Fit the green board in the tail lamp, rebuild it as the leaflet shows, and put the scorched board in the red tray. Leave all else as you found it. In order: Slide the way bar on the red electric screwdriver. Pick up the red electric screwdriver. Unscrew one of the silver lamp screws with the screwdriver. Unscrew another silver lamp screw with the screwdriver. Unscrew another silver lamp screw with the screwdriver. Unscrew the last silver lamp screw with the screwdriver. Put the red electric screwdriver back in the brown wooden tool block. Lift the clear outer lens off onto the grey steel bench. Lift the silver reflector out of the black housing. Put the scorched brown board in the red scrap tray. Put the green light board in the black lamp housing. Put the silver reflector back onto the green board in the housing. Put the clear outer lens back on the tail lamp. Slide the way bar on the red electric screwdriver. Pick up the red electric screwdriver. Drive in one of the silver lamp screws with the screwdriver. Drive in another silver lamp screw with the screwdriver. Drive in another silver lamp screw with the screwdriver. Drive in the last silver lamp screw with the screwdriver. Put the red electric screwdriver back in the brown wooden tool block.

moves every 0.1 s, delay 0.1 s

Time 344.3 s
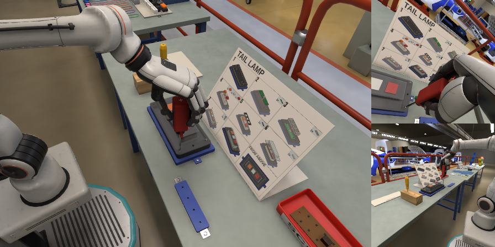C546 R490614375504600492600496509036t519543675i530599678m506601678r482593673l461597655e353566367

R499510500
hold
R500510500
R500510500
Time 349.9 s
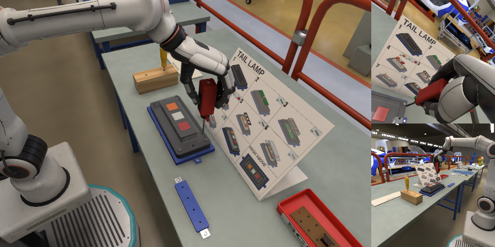C546 R510607386506599490599496515036t520542675i530598678m506601678r482593673l461597655e374565369

R504503503499505499500t502532488i499478494
R500499501
hold
hold
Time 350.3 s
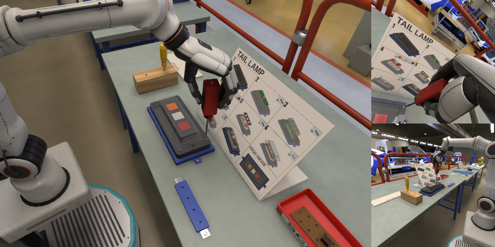C546 R512609387505599489600496508036t519542675i530598678m506601678r482593673l461597655e376566370

hold
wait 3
R499503500
R500508500
R501509500
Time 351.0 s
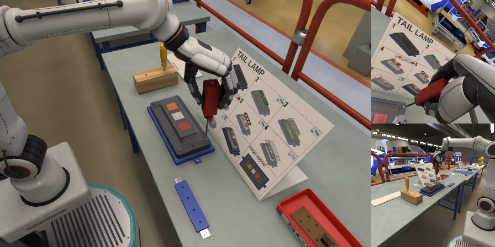C546 R512609387506599489600495509036t519542675i530598678m506601678r482593673l461597655e376566370

R500507500
R499507500
R499507500
R499506500
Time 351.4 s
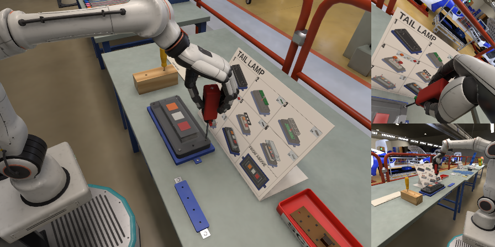C546 R512614387506599489600495509036t519542675i530598678m506601678r482593673l461597655e376566370

R499509500500500500500
R499510500
Rm501487496
hold
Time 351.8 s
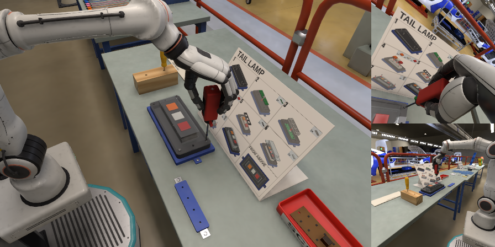C546 R512614387507599489599494509036t517543675i530598678m506602678r482593673l461597655e375565369

hold
R499510499
hold
hold
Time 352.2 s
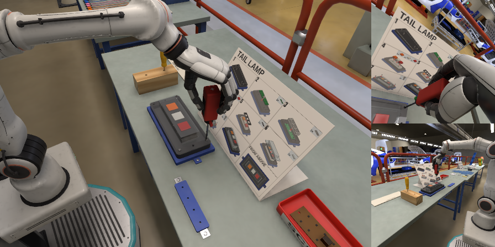C546 R512614387507599489599494509036t517543675i530598678m506602678r482593673l461597655e374565369

hold
R500510500
Rt506531489
hold
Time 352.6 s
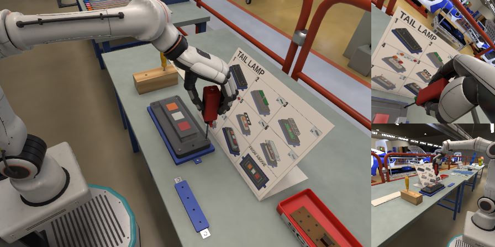C546 R512615387507599489599494509036t517543675i530598678m506602678r482593673l461597655e374565369

hold
hold
hold
R499510499
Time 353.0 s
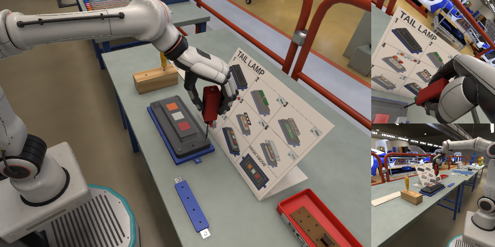C546 R512615387507599489599494509036t518543675i530598678m506602678r482593673l461597655e375565369

hold
hold
R500510500
hold
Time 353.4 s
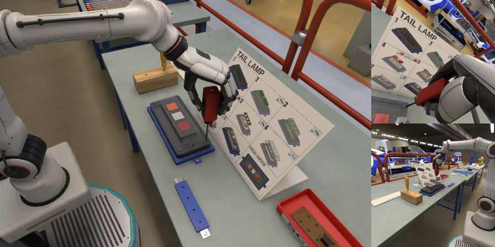C546 R512615387507599489599494509036t518543675i530598678m506602678r482593673l461597655e374565369

Rt507531489
hold
hold
hold
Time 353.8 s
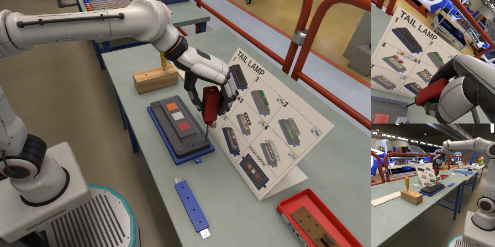C546 R512615387507599489599494509036t519543675i530599678m506602678r482593673l461597655e374565369

hold
hold
hold
hold
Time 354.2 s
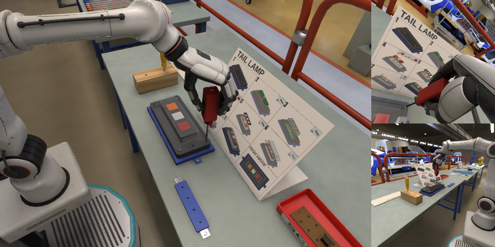C546 R512615387507599489599494509036t518543675i530598678m507602678r482593673l461596655e374565369

hold
Rt510532489m499487496
hold
Rt516534488i498483495
